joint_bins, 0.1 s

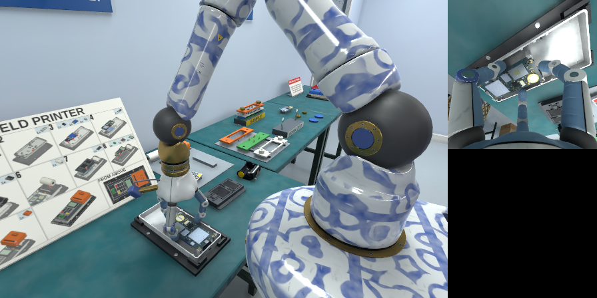R joints 32 43 38 129 120 -29 -49, 408 11 41, 0 1 -100, 24 -97 -1, 66, tips 0 -41 146, 35 20 146, -36 21 146. Torso joints 579. Base. Camera 149 385 469, 33 -83 -45, -93 -38 2

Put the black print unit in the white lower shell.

129 127 130 128 130 127 127 123 128 128 128 128 128 128 128 128 128 128 128 128 128
